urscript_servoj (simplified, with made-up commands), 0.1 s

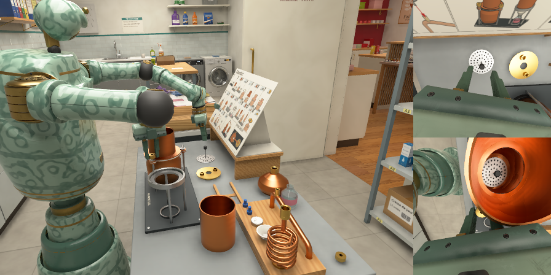R joints 95 24 -99 124 112 -99 29, 340 -58 170, 0 1 -100, 98 21 0, 26. L joints 96 30 -110 76 109 -74 53, 592 195 121, 15 -4 -99, -26 -96 0, 40. Torso joints 321. Base. Camera 355 -977 582, 19 91 -36, 98 -22 -3
right: servoj([1.6495, 0.4260, -1.7356, 2.1665, 1.9539, -1.7297, 0.4993])
right: rq_move(194)
left: servoj([1.6796, 0.5320, -1.9115, 1.3349, 1.9049, -1.2864, 0.9219])
left: rq_move(162)
set_torso([0.321])
set_base([0.000, 0.000, 0.0000])

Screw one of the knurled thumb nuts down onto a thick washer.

right: servoj([1.6888, 0.4182, -1.7753, 2.1673, 1.9461, -1.6773, 0.7720])
right: rq_move(226)
left: servoj([1.6787, 0.5319, -1.9116, 1.3346, 1.9047, -1.2861, 0.9211])
set_base([0.000, 0.000, 0.0001])
